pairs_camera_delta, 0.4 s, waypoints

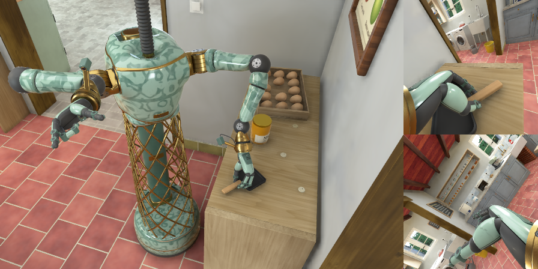R -243 -7 580, 60 40 -69, -76 55 -34, 61, tips 13 -11 103, 13 89 104, 5 37 63. L 128 172 1033, -30 82 48, -56 -56 61, 12, tips 12 -24 104, 17 -48 105, 4 -49 105. Camera 841, 0 -74 -68

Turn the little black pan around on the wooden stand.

R: position x=+0 y=+0 z=+0 rotation rx=-0.1 ry=+0.0 rz=+0.0 grip=-1 thumb thumb_x=+0 thumb_y=+0 thumb_z=+0 index index_x=+1 index_y=+0 index_z=+0 middle middle_x=+0 middle_y=+0 middle_z=+0 | L: position x=+4 y=-7 z=+7 rotation rx=+0.0 ry=+6.5 rz=+6.1 grip=-12 thumb thumb_x=+4 thumb_y=-27 thumb_z=-11 index index_x=-1 index_y=+19 index_z=-9 middle middle_x=+0 middle_y=+9 middle_z=-4
